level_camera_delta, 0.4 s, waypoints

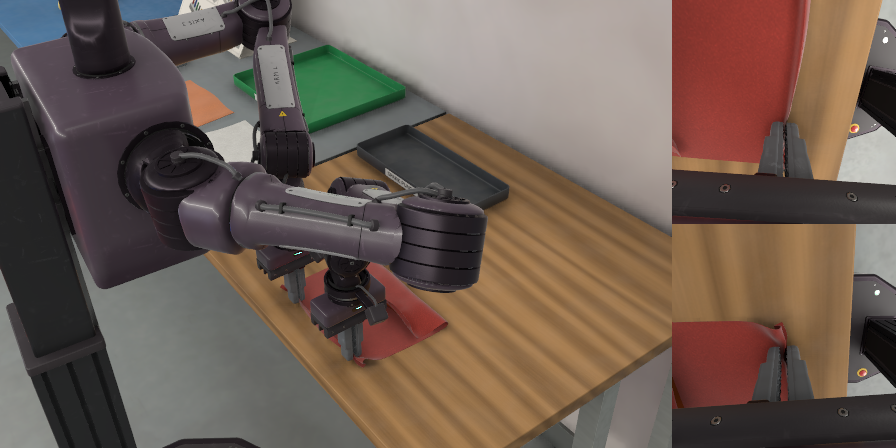R -22 896 888, 0 100 0, -83 0 -55, 6. L -117 896 1028, 1 100 0, -83 1 -55, 2. Base. Camera 909, -3 59 81, 100 5 0

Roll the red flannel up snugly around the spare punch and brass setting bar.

R502492501500500500495 L502493502500500500498 B500500500
